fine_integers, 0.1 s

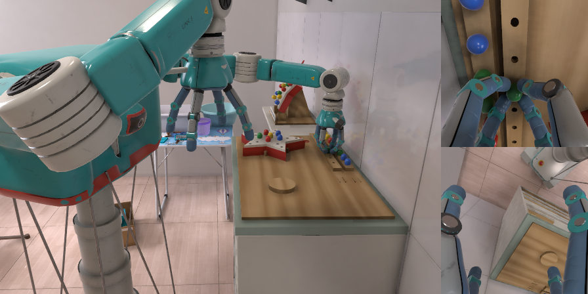R 394 -145 247, 0 0 -100, 1 100 0, 126, tips 0 -73 123, 72 0 123, 0 72 123, -72 0 123. L 583 386 36, 0 0 -100, -46 -89 0, 15, tips 0 14 123, 15 0 124, 0 -15 124, -15 0 124. Base. Camera 603 -685 436, -31 88 -36, 95 32 -2
39385,-14477,24692,-129,-31400,0,12610,0,-7256,12322,7237,0,12328,0,7237,12328,-7237,0,12328,58309,38559,3646,30521,-7349,-40,1477,0,1357,12331,1520,0,12365,0,-1460,12373,-1505,0,12368,0,0,0

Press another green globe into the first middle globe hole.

39386,-14484,24689,-129,-31405,0,12610,0,-7253,12323,7235,0,12329,0,7235,12329,-7235,0,12329,58325,38538,3647,30522,-7355,-38,0,0,985,12285,993,0,12218,0,-916,12219,-979,0,12221,10,4,0
